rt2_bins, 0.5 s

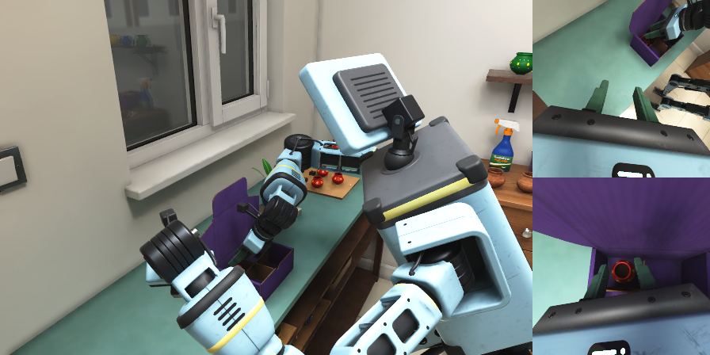R 547 8 87, 61 -4 -79, -7 -100 0, 46. L 550 340 262, 19 -62 -76, -96 -29 0, 44. Base. Camera 282 919 752, 18 -90 -40, -98 -19 0

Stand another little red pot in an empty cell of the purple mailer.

0 104 71 173 128 131 94 149 128 128 128 128 128 128 152 128 128 128
